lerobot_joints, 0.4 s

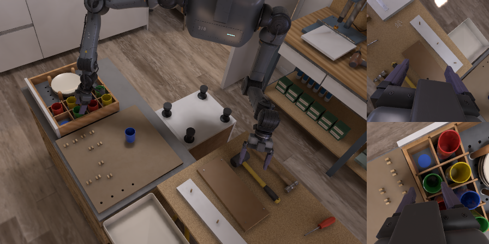R joints 29 78 -81 84 -24 -21 141, 323 -629 129, 21 -27 -94, -79 -61 0, 67. L joints 10 -3 8 110 -3 -90 -6, 559 280 355, 50 -1 -87, 0 -100 1, 94. Torso joints 630. Camera 1307 22 1443, -63 -5 -78, -22 97 11
{"right_j1.pos": 28.5, "right_j2.pos": 78.4, "right_j3.pos": -81.5, "right_j4.pos": 83.5, "right_j5.pos": -24.3, "right_j6.pos": -21.2, "right_j7.pos": 141.3, "right_grip.pos": 71, "left_j1.pos": 10.0, "left_j2.pos": -3.2, "left_j3.pos": 7.9, "left_j4.pos": 110.2, "left_j5.pos": -2.5, "left_j6.pos": -90.0, "left_j7.pos": -5.8, "left_grip.pos": 100, "t1.pos": 629.9}

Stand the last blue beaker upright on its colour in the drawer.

{"right_j1.pos": 28.6, "right_j2.pos": 77.4, "right_j3.pos": -80.5, "right_j4.pos": 96.4, "right_j5.pos": -24.6, "right_j6.pos": -31.0, "right_j7.pos": 134.2, "right_grip.pos": 77, "left_j1.pos": 10.0, "left_j2.pos": -3.1, "left_j3.pos": 7.8, "left_j4.pos": 110.2, "left_j5.pos": -2.5, "left_j6.pos": -90.0, "left_j7.pos": -5.8, "left_grip.pos": 100, "t1.pos": 629.9}
